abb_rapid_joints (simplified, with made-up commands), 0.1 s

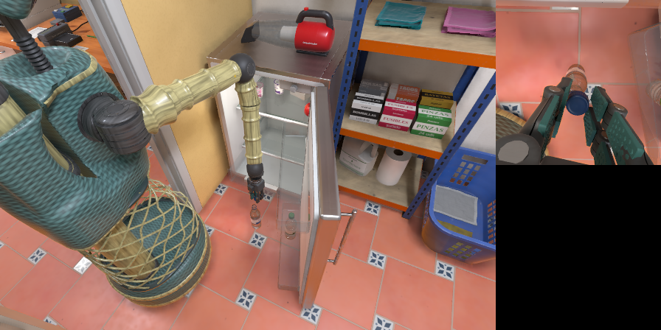R joints 86 7 -11 101 136 -16 -132, 472 -375 276, -6 0 -100, -19 -98 1, 28. Torso joints 493. Camera -232 -893 1541, 52 41 -75, 53 -84 -9
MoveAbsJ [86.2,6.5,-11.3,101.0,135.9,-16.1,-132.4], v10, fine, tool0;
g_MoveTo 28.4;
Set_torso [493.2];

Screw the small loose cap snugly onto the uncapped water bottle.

MoveAbsJ [83.9,5.5,-12.5,99.7,140.4,-20.3,-134.5], v150, fine, tool0;
g_MoveTo 0.0;
